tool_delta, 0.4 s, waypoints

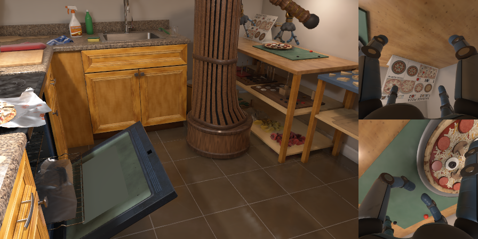R 968 467 2617, 0 100 1, 92 -1 40, 28, tips 0 -24 163, 144 0 160, 0 24 163, -146 0 158. L 667 407 3017, 36 81 47, -91 42 -2, 195, tips 0 110 179, 110 0 179, 0 -110 179, -110 0 179. Base. Camera 1353, 0 43 90, 100 0 0

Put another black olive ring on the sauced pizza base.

R360461508501499485501t500500500i504500496m500500500r500500500 L500500500500500500500 B500500500
